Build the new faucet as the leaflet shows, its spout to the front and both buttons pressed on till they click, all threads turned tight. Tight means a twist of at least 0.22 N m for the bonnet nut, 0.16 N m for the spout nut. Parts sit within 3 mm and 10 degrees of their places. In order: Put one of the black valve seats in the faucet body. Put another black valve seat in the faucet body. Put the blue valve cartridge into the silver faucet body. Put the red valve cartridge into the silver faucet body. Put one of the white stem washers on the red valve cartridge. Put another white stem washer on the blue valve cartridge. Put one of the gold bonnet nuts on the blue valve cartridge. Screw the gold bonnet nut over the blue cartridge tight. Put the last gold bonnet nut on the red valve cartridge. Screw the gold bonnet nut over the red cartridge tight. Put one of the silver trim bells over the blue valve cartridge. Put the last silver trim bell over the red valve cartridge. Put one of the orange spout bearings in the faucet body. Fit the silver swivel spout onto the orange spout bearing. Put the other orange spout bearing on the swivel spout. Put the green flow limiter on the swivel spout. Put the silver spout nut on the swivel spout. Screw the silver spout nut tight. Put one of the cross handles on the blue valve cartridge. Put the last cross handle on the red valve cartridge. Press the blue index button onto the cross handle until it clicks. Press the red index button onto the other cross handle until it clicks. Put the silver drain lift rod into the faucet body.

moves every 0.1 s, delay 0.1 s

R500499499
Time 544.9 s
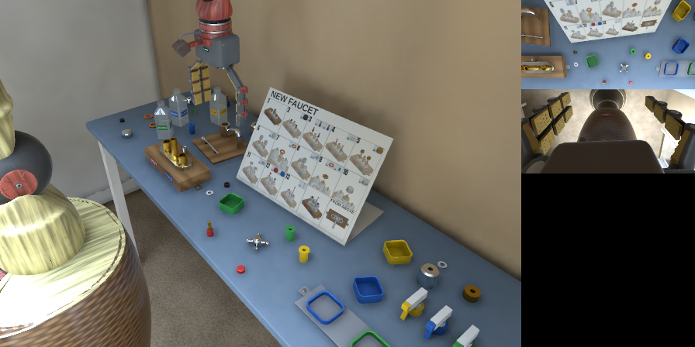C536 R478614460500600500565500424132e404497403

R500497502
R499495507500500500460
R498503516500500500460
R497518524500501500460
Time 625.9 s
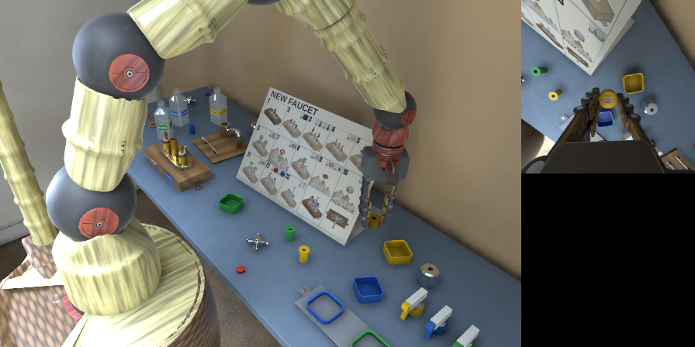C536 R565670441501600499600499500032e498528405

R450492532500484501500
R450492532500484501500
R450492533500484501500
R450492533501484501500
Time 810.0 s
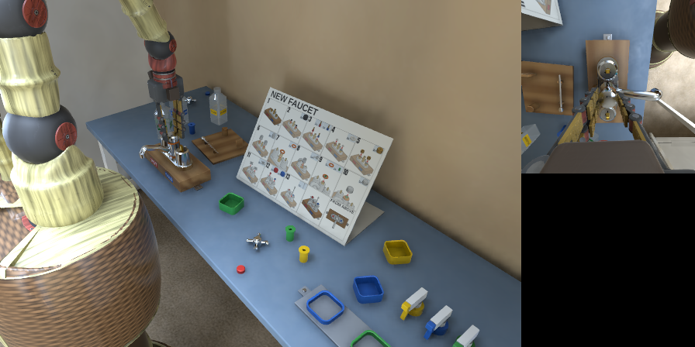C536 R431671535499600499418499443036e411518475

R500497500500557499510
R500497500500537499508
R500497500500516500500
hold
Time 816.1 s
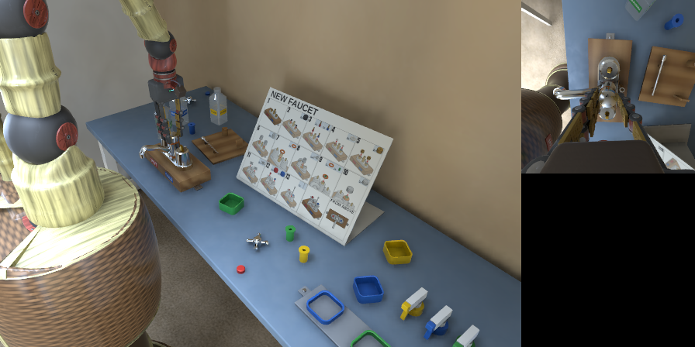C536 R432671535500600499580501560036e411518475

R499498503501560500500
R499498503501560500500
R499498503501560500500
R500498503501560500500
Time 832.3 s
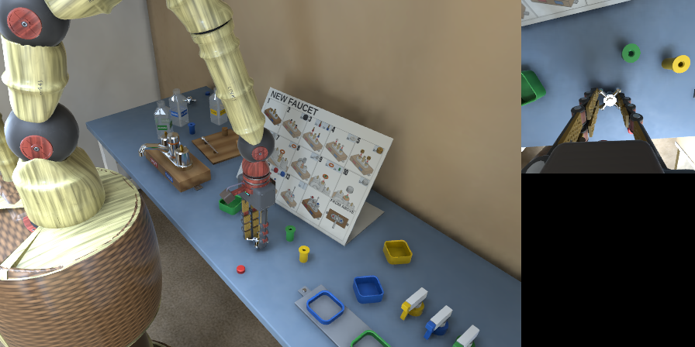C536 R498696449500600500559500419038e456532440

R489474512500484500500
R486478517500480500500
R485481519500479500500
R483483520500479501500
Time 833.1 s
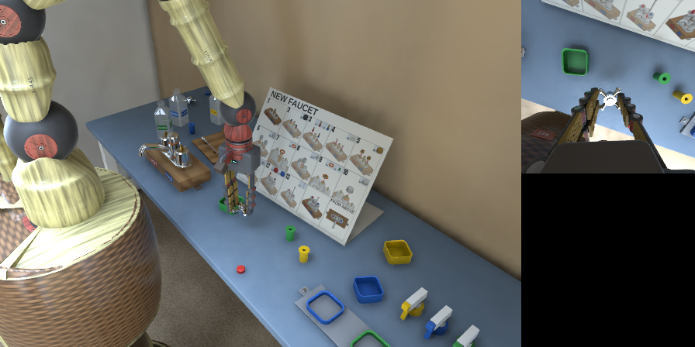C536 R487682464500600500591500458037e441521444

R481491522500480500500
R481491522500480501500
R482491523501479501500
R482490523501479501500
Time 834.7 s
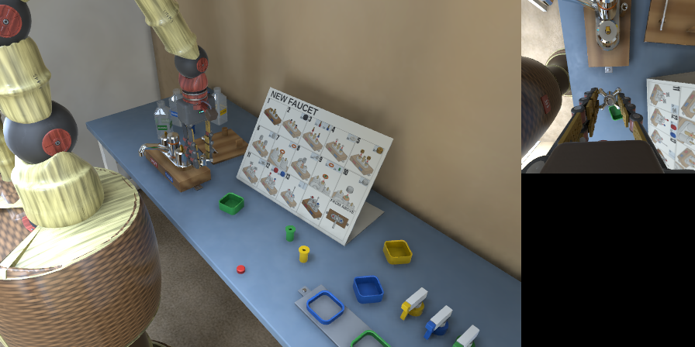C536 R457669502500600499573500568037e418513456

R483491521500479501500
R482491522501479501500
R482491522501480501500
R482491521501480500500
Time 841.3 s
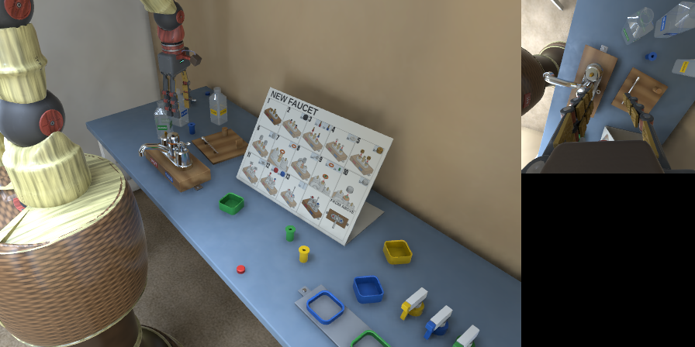C536 R435656553500600500546500589061e403514483

B502563500
B502566500
B502567500
B502568500
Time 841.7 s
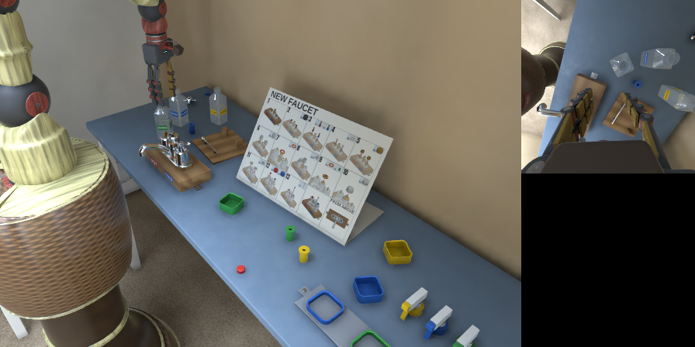C536 R420656573500600499546500589061e387514503

B502567500
B502565500
B502562500
B502558500
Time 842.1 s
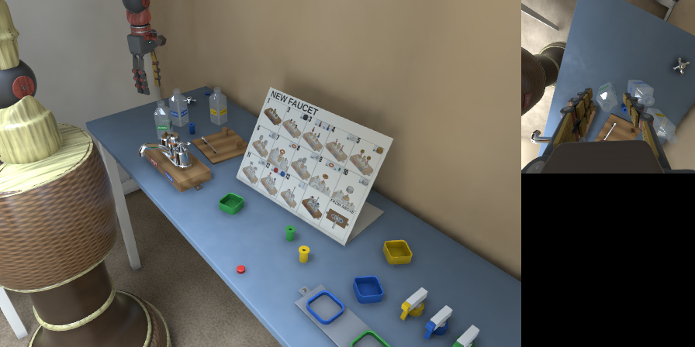C536 R403656594500600499546500589061e371514524

B502553500
B502547500
B501541500
B501533500
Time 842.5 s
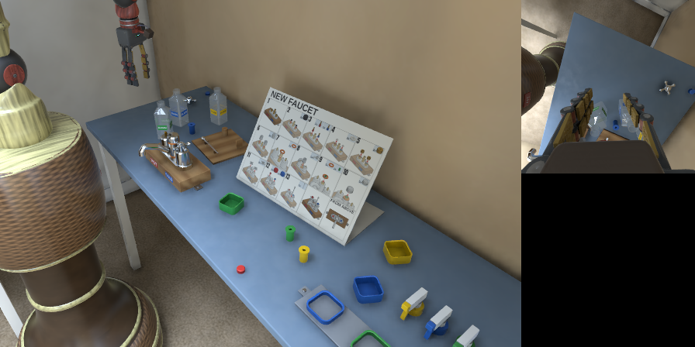C536 R391656611500600499546500589061e358514541

B501525500
B501517500
B500509500
hold
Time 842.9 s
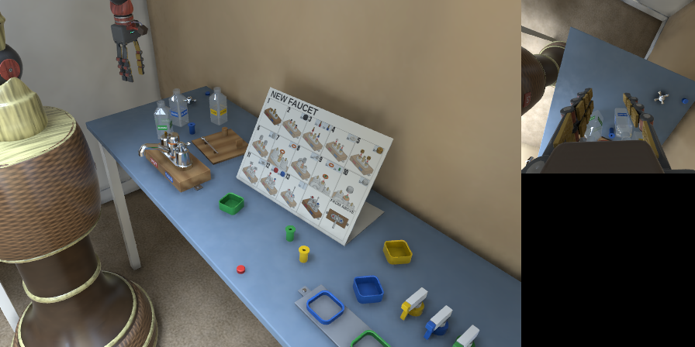C536 R385656618500600499546500589061e351514550

hold
hold
hold
hold
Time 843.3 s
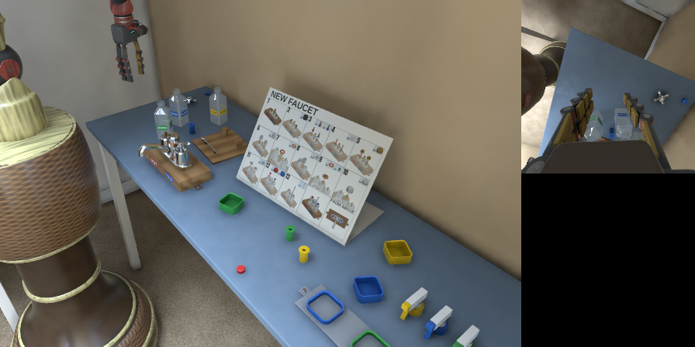C536 R385656618500600500546500589061e350514550

hold
hold
hold
R504494502500501500500
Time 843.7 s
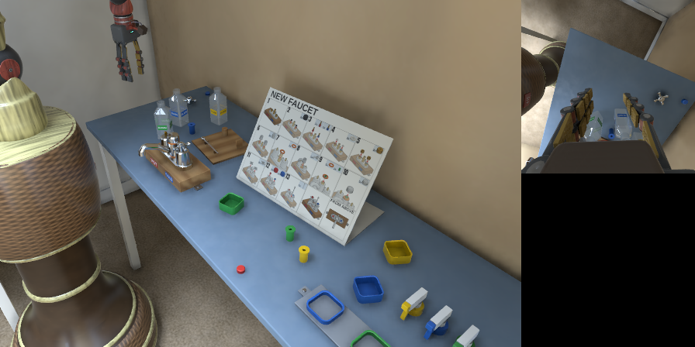C536 R385656618500600499546500589061e350514551

R509491507500502500500
R518497515500504500500
R526508521500507500500
R533518527500509500500
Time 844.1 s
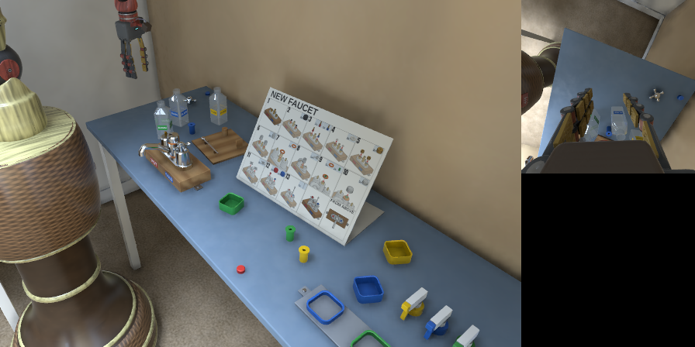C536 R389655622500600499549501587061e352515553

R536522531501509500500
R536524531501510500500
R536524530501510499500
R536524530501510499500
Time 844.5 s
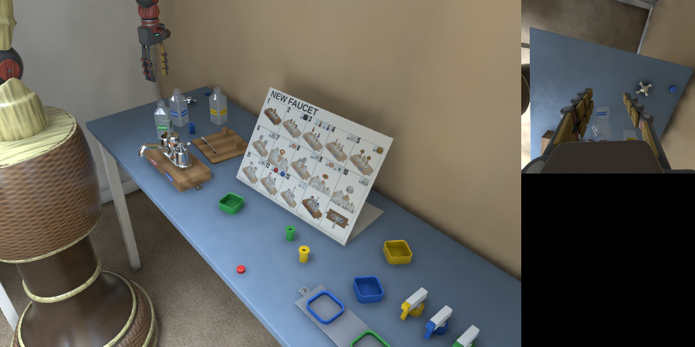C536 R404665635499600499561502579061e362525565

R536524530501510499500
R535527529501510499500
R532530527502510499500
R525531522502509499500
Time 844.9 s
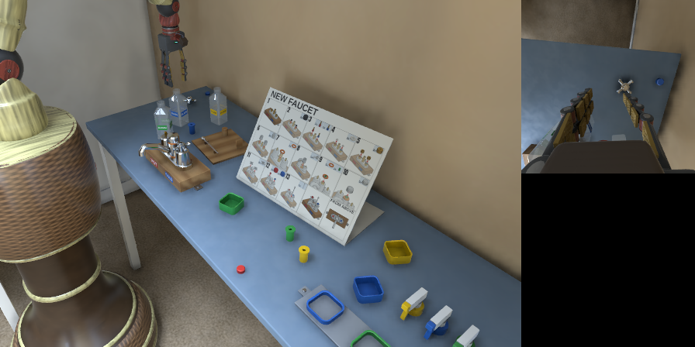C536 R418676648499600499571501570061e373538577

R518529515501507499500
R510523508501504499500
R505517503
R501510500501501499500
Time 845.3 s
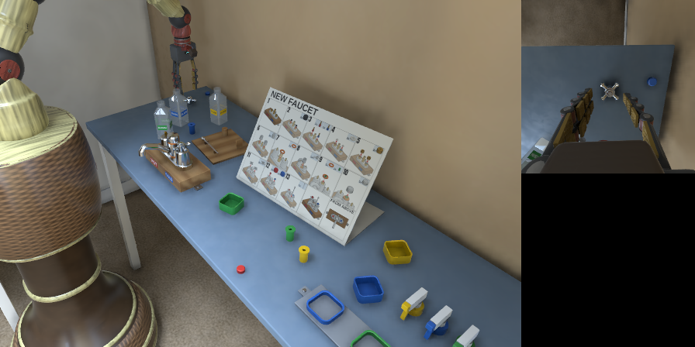C536 R425688654500600499577501564061e380552585

R500506499
R500502499501500500500
R500500499
hold
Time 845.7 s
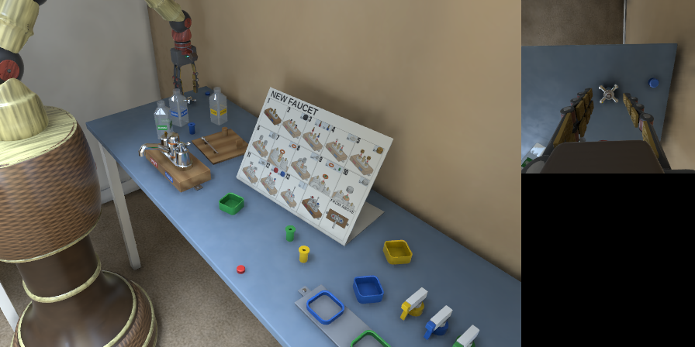C536 R425691654500600500577500564061e380553586

hold
hold
hold
R499498499
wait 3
R499506497500501500489
R499514496
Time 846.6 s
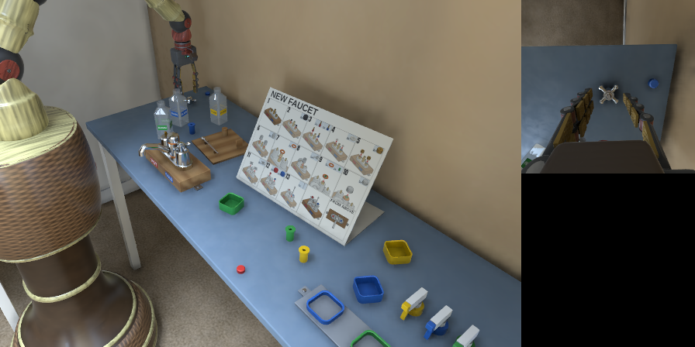C536 R425690654500600500577500564061e380553586

R499519496
R500516498
R499509498
hold
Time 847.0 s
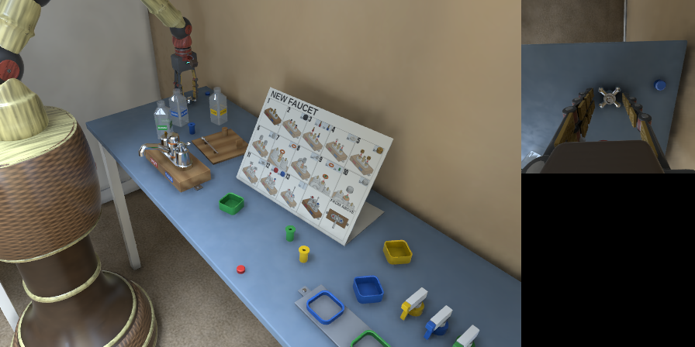C536 R425697653500600500578500563053e382557587

hold
R500498498500501500481
hold
R500499499
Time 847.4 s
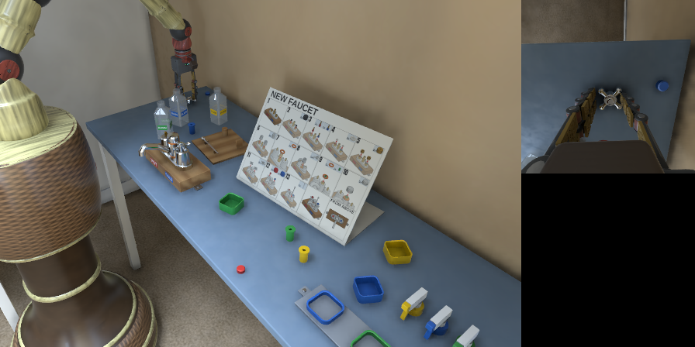C536 R425698653500600500578500563046e382558587

hold
hold
hold
R500497499501500500490
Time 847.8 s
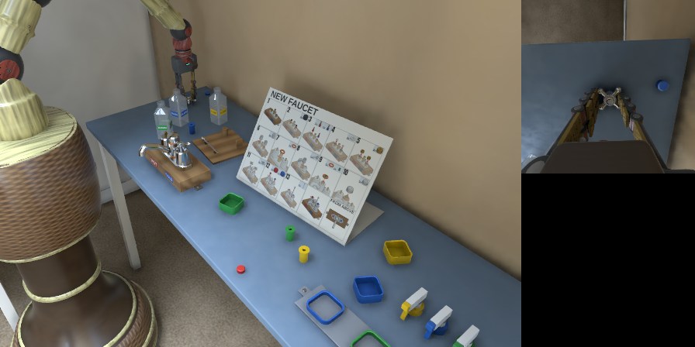C536 R425698653500600500578500562038e382558588

R500489499
R500477498
R500462496
R499451492
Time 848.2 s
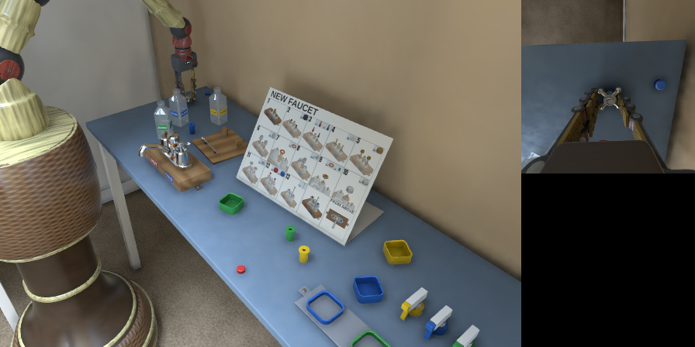C536 R425695653500600500578500562037e381555586

R499445485499504500500
R500445477499509500500
R500449468499511500500
R500454460500511500500
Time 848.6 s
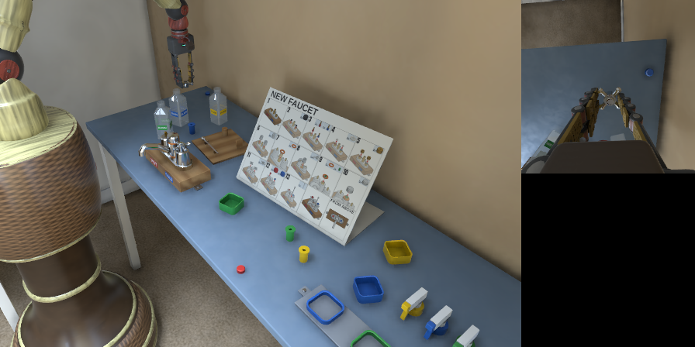C536 R425675648500600500581499558037e377541578

R499463452499512501500
R499471446499512501500
R499480442499512501500
R499486441499511500500
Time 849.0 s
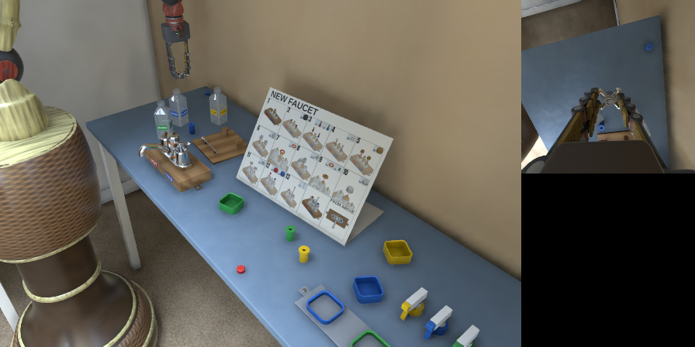C536 R424660631500600501590499544037e372527564

R499492439499511500500
R499496439499512500500
R500499439499512500500
R499501439499512500500
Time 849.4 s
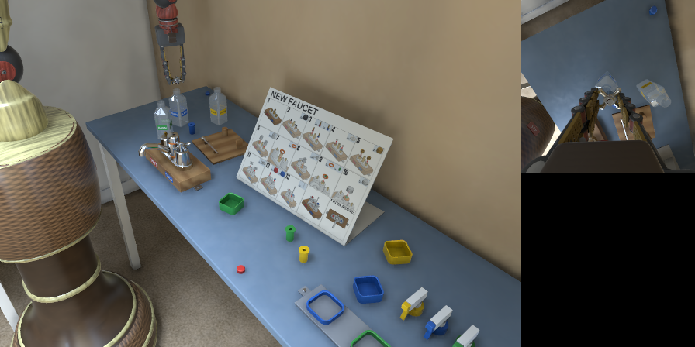C536 R424656607500600501595499530037e368518549

R499502439499511500500
R499503438499511501500
R499504439499512501500
R500504439499512500500
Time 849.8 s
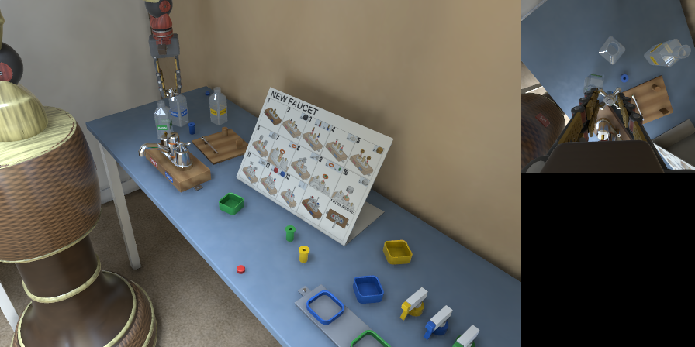C536 R424658584500600501599500514037e365514537

R499504439499511500500
R499504440499511500500
R499507446499511500500
R499511454499509500500
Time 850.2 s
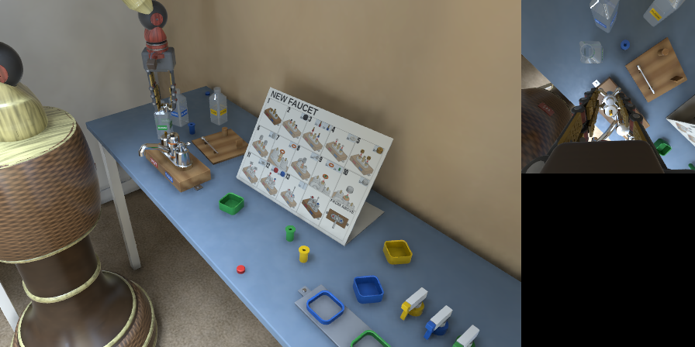C536 R423660560500600501600500498037e362511527

R499514468499507500500
R499515480
R500512491499502499500
R500508496499501499500
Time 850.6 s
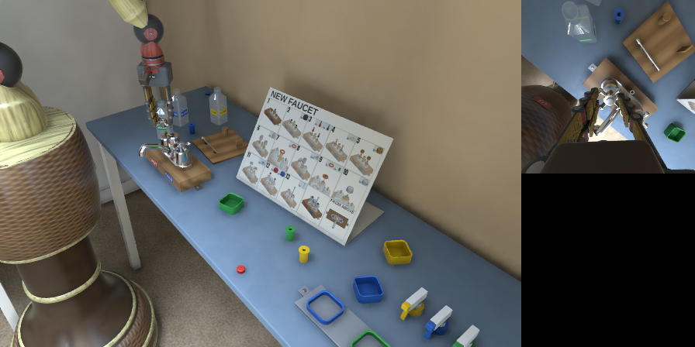C536 R423665546499600501599501488037e364512523

hold
hold
R499498500
hold
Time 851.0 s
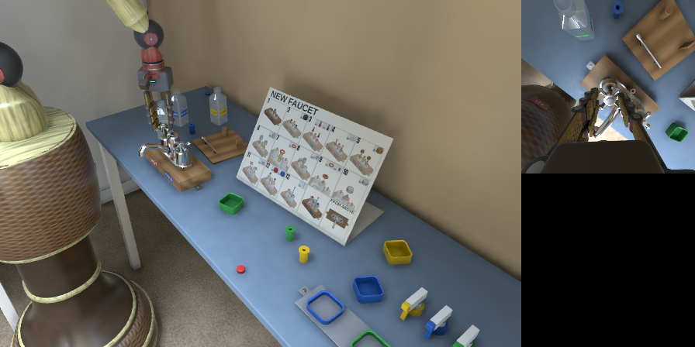C536 R423668545500600500599500487037e366513523

hold
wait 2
R500499500
hold
hold
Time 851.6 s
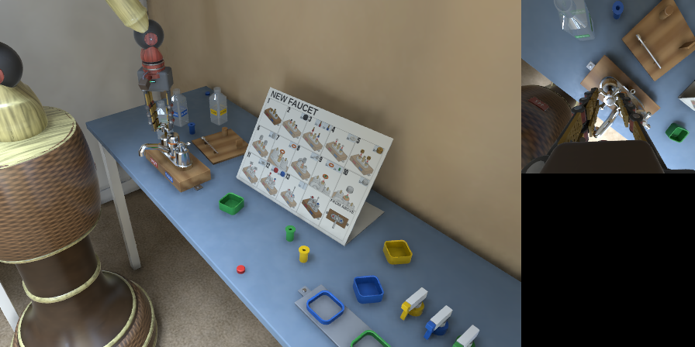C536 R423668545500600500599500487037e366513523

hold
R500500499501500501500
R500502499
R500504499
R499504500500501500500
